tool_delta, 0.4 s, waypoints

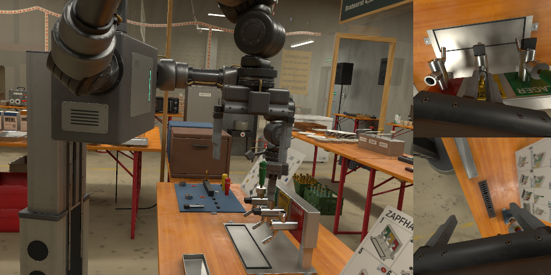R 86 118 622, 0 100 0, 100 0 8, 110. L 235 344 1108, 0 100 0, 20 0 98, 15. Base. Camera 1287, 1 15 99, 100 -7 0

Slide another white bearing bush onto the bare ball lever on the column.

R500500500 L499497500500500500494 B500500500
